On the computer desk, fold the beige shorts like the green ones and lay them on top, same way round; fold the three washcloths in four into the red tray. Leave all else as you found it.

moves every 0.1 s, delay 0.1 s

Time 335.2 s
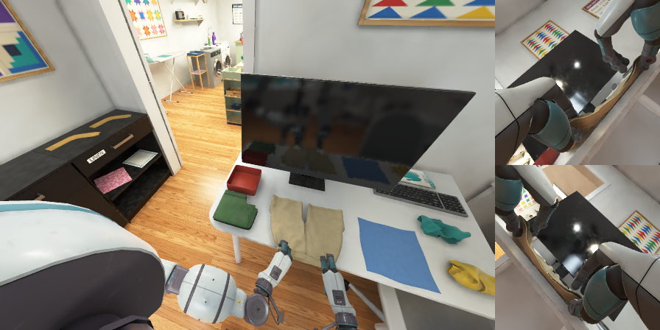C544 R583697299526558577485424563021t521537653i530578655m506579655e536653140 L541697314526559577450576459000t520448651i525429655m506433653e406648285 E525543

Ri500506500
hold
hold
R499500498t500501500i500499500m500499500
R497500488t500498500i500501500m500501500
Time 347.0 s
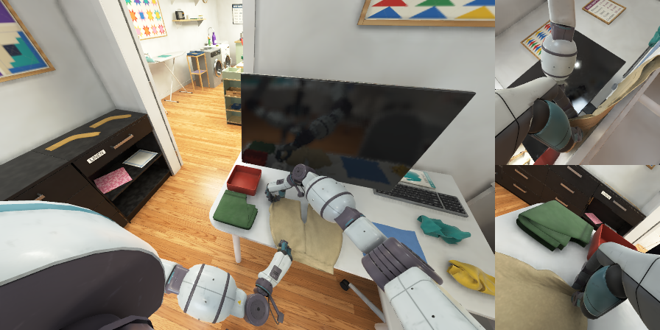C544 R539700383500600500404500528000t521552650i528570653m506567652e595621275 L541697315526559577450576459000t520448651i525429655m506433653e406648286 E525543

hold
hold
Rt503527488i498479491m500494497
hold
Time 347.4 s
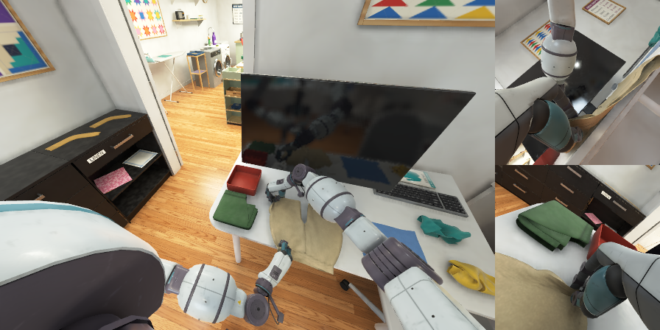C544 R539699383500600500404500528000t522552651i530569654m506566652e595621275 L541697315526559577450576459000t520448651i525429655m506433653e406648285 E525543

hold
R501496500i502478491m501494498 L500497500501501501500
R501490500500500501500 L500495500502502503500
R502483500501500502500m501493497 L501492500503504505500
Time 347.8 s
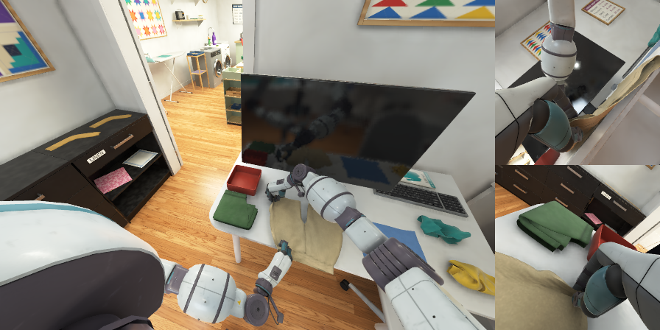C544 R540698382500600500404500528000t520552651i526569654m506566652e596621274 L541696314526558577448576460000t520448651i525429655m506433653e405647286 E525543

R502479499501501503500i503478490e513495496 L501491500504505507500
R505477498501501503500t506528487 L502489499504505508500
R507476499501501503500 L503487498504505508500
R508476498501501504500 L504487498504506508500
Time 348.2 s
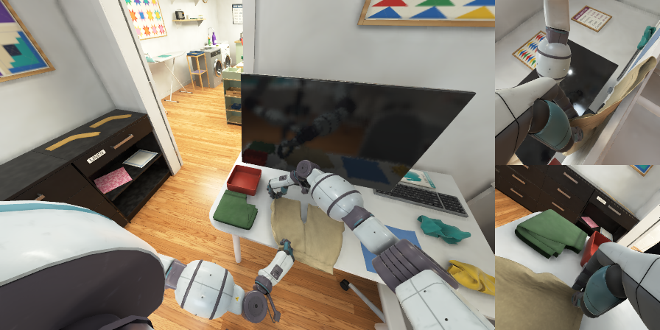C544 R541689382496600501405496529000t520552651i527569654m506566652e602619273 L542692314525557579438572468000t520448651i525429655m506433653e403645289 E525543

R510476497500501504500 L505488498505506508500
R511477497500501504500 L506489499505506508500
R513478497501501503500 L507488498504506507500
R515478496501501503500 L507489498504506508500e501493513
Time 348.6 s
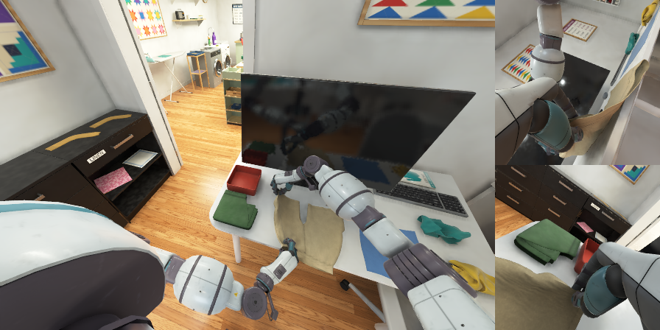C544 R545679381491600503405491531000t520552651i527569654m506566652e608618269 L544687314525554580428566478000t520448651i525429655m506433653e402642293 E525543

R516479495501501503500 L508489496504506508500
R517480495500501504500 L509490496505506508500
R518482495500501504500 L510490496504506508500
R520482494500501504500 L511490497504506508500
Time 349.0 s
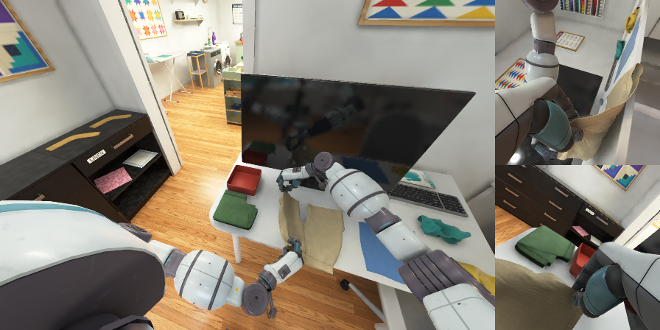C544 R552671379487599504406486532000t520552651i527569654m506566652e614617265 L547683312526552581419558489000t520448651i525429655m506433653e404640297 E525543

R521483494501501503500e516495489 L511491497504506508500
R522485493501501503500e516495489 L511492495504506508500
R522486493501501504500e514496489 L512492495504506508500
R524488493500501504500e513497488 L513493496504506508500
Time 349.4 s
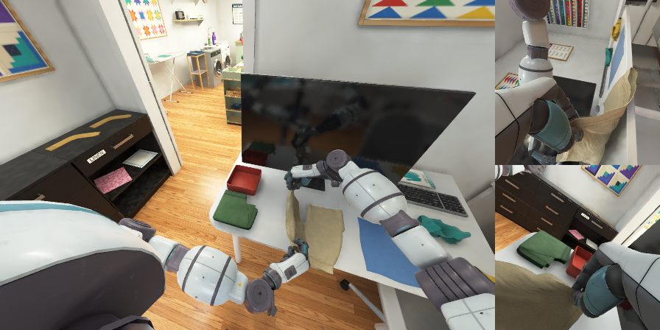C544 R561664377482598505408481533000t520552651i527569654m506566652e620615260 L552679311527550582413549499000t520448651i525429655m506433653e406639301 E525543

R525489493500501503500 L514494496504506508500
R525491493500501503500 L514495495504506508500
R525492493501501503500 L513496495504506508500
R524494493501501503500 L512496496504506508500
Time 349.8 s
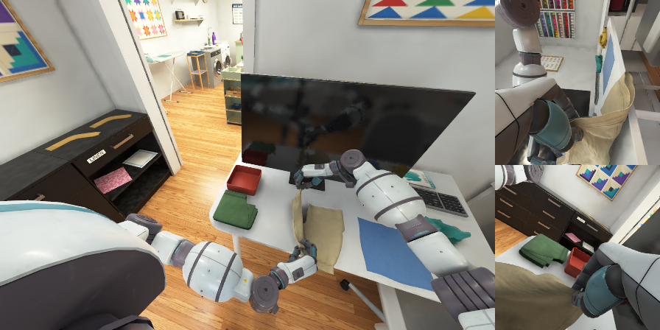C544 R571660374478597507409477535000t520552651i527569654m506566652e625614255 L558677309528548583408538509000t521448651i525429655m506433653e411639305 E525543

R522496493500501503500 L512497496504505507500e513497512
R519497495500501503500 L510498496503504506500
R515498496 L508499497502503504500
R508499498500500501500 L504499499501502502500
